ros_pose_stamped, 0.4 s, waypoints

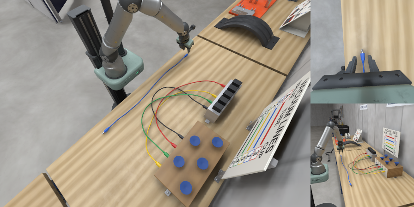R 336 447 66, 0 38 -93, 100 1 0, 34. Base. Camera 793 -344 822, -37 34 -86, 74 67 -6
pose: {position: {x: 0.3357, y: 0.4474, z: 0.0660}, orientation: {x: -0.691, y: -0.697, z: -0.135, w: 0.136}}
gripper: {position: 0.0335}
base: {forward: 0.0000, left: 0.0000, turn_left: 0.000}

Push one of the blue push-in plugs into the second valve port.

pose: {position: {x: 0.3366, y: 0.4474, z: 0.0152}, orientation: {x: -0.692, y: -0.696, z: -0.135, w: 0.136}}
